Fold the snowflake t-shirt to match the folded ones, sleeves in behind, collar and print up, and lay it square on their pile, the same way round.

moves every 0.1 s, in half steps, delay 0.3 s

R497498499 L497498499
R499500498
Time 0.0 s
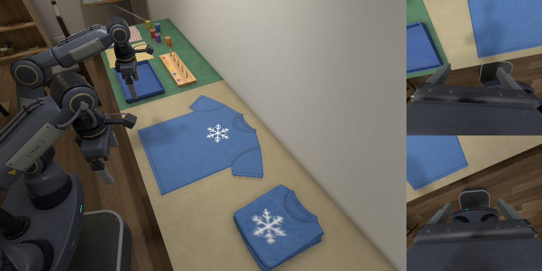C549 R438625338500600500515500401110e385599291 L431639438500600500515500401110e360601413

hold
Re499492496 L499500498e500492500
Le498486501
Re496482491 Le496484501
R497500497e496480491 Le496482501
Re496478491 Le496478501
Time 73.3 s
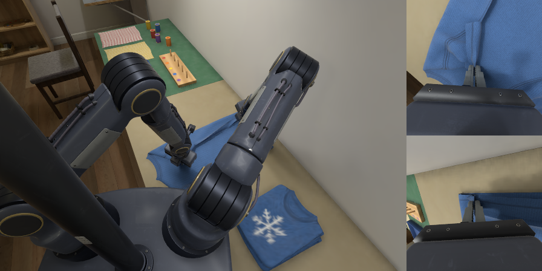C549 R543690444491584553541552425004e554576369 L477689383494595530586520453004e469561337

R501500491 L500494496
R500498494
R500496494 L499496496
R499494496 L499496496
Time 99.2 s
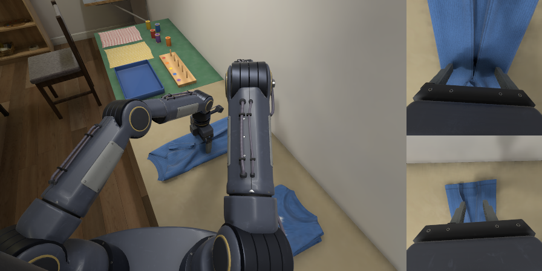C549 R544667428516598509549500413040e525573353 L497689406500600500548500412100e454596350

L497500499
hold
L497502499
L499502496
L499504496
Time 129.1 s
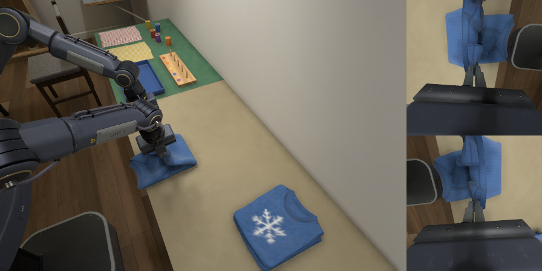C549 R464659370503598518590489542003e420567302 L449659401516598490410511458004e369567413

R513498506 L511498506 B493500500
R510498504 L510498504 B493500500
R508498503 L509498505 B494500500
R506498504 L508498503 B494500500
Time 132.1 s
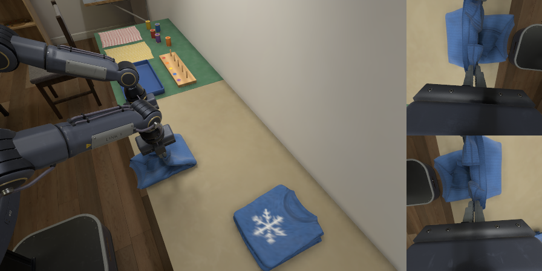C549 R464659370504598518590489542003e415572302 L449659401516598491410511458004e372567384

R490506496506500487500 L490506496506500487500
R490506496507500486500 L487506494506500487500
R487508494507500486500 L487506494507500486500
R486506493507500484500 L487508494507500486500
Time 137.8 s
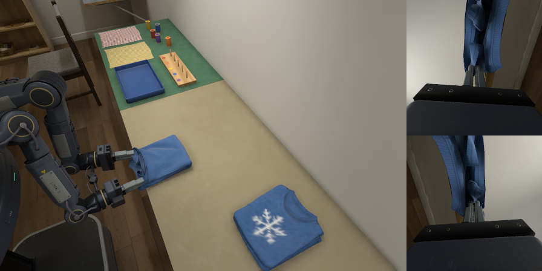C549 R443685360583513555512401506002e368611358 L428685391595512528489599495004e382602389

R497496499502500499522 L497496499500500500520
R497494499 L497494499
R497494497500500500500 L497494499
R497494497 L497494497
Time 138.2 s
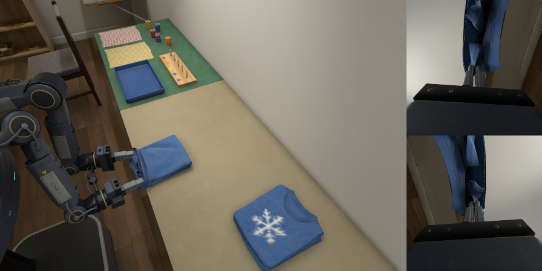C549 R443686360583512555511401506002e369611358 L427686391595511528490599495004e382603389

R497494499 L497494497e499496507
R497494499 L497494497e497496514
R497496499 Le497500514
hold
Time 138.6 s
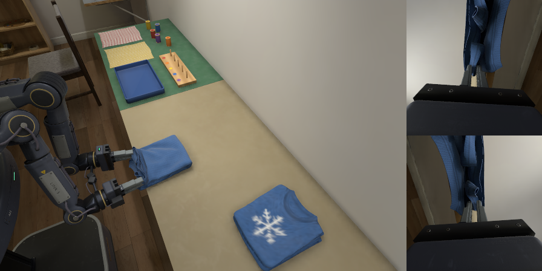C549 R442685359583512555511401505017e369610358 L427685391595511528490599495018e382602389

hold
hold
hold
hold
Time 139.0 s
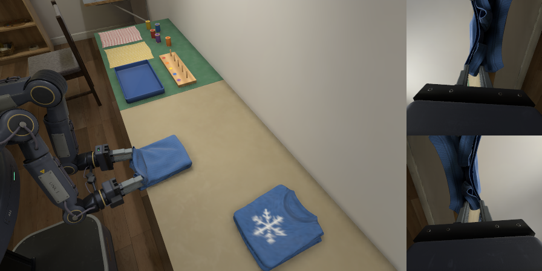C549 R442684359583512555511401505024e369610358 L427684391595511528490599495024e381602391

R491498495 L492498497
R486500491 L485498495
R480500488 L477500492
R478500487 L477500492
R475502486 L475502491e500512504
R477504485 L475502491e497516514
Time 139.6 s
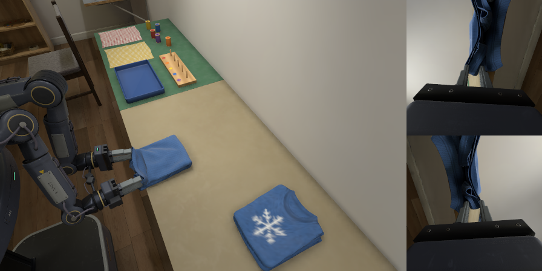C549 R441684359583512555511401505024e368610359 L425684390595511528490599495024e382602391

R477504485 L472504490
R475504486 L472504490
R474506484 L475506491e499520507
R480506487 L477506492e497518514
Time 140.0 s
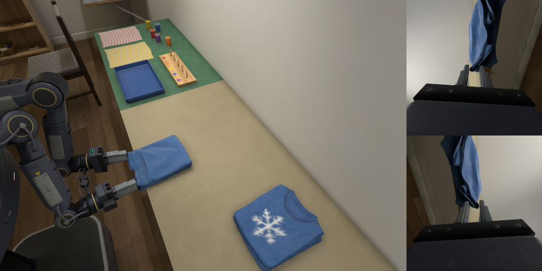C549 R436685356583512555511401505024e367611359 L420685389595511528490599495024e381605392

R483506490 L480506493e497518510
R484506491 L483506494
L490502496
R497500497
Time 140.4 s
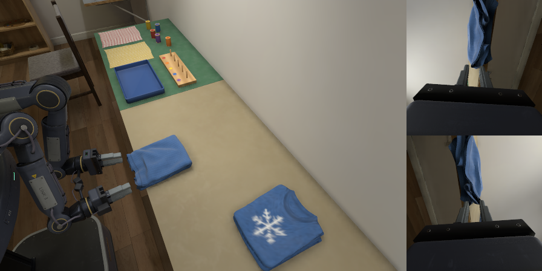C549 R431686353583512555511401505024e366613359 L415686387595511528490599495024e381608393

hold
hold
hold
R498504501499500503540 L500504496500500504540
R494510502497500508540 L501510491497500510540
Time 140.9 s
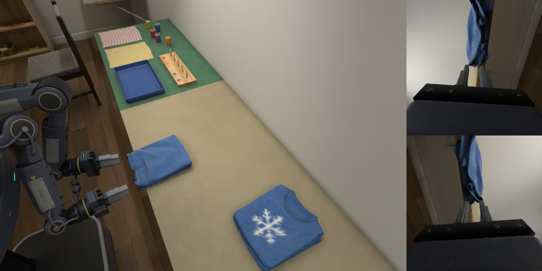C549 R429687352582512555511401505024e365615359 L413687386595511528490599495024e381610393

R495512504496500510540 L502512488496500510540
R494510502497500508540 L502510488496500510540
R496506501498500505540 L501506493496500506540
R498502501499500503540 L500502496499500503540
R505500502500500500540 L506500500500500500530
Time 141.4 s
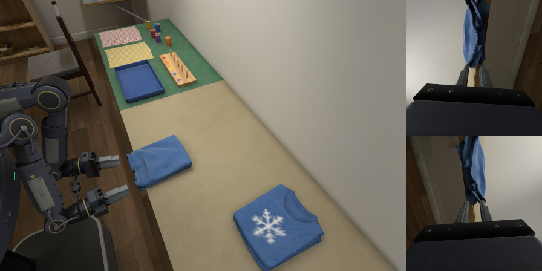C549 R429689353582517555516402507024e365613359 L413689385595517528485599493029e381609393

R511500506500500500500 L512500502
R514502509 L517502504
R517500510 L521502504501500502500
R519500510501500502500 L524500506
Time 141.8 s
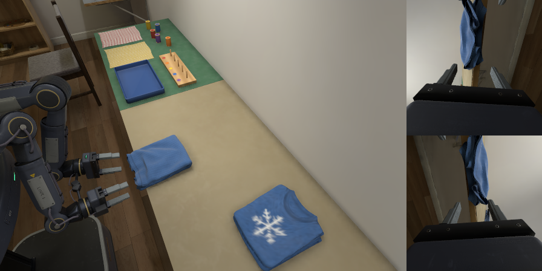C549 R429690353581519555518402508064e365613359 L414690384594520528482598492087e381608393

R522500511 L524498506
R524500512 L525498507
R524498512 L525500509
R522498511 L525498509
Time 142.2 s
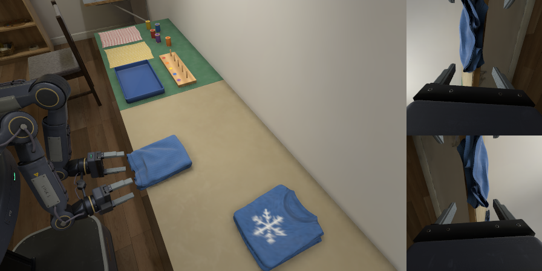C549 R433691356581520555518402508088e367612359 L419691385594521528481598492088e381607393

R519500510 L523498508
R518498508 L518498508
R516498507 L515498505
R508498503 L508498503
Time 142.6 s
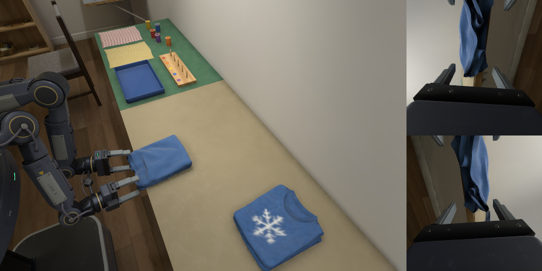C549 R438691358581520555519402508088e369611358 L424691387594521528481598492088e381605394

hold
hold
hold
R498498501500500500460 L499500498500500500460
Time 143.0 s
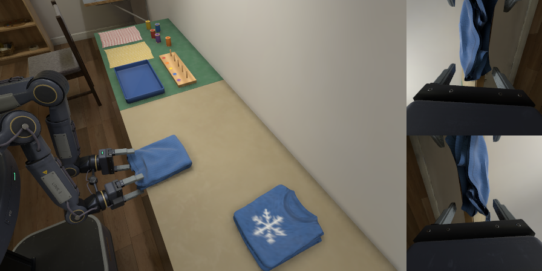C549 R441691360581520555519402508088e370611358 L428691389594521528481598492088e381604394

R499500503500500500460 L499500498500500500460
R498500505500500500460 L499498498500500500460
R498500505 L499498498500500500460
L499498498500500500472
hold
